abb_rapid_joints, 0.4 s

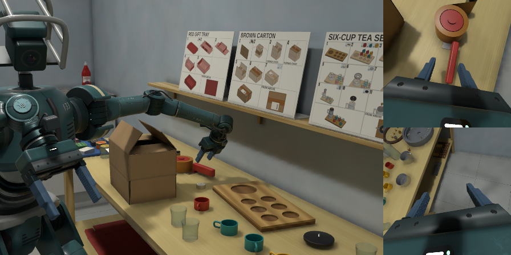R joints 129 61 -115 121 -107 68 64, 507 -256 302, 67 -1 -74, -1 -100 0, 90. L joints 95 93 -116 59 -107 95 130, 153 758 90, -57 16 -81, 29 96 -1, 55. Torso joints 360. Base. Camera 1116 -779 616, -54 81 -21, 83 56 1
T_ROB_R: MoveAbsJ [128.8,61.3,-114.8,121.1,-106.6,67.9,64.2], vmax, fine, tool0;
T_ROB_R: g_MoveTo 90.3;
T_ROB_L: MoveAbsJ [94.8,93.2,-115.9,58.8,-107.0,95.5,130.2], vmax, fine, tool0;
T_ROB_L: g_MoveTo 54.8;
Set_torso [360.2];
Set_base [0.0,0.0,0.0];

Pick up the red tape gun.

T_ROB_L: MoveAbsJ [84.0,87.8,-124.6,47.1,-92.7,80.4,125.6], vmax, fine, tool0;
Set_base [-0.1,-0.1,0.0];
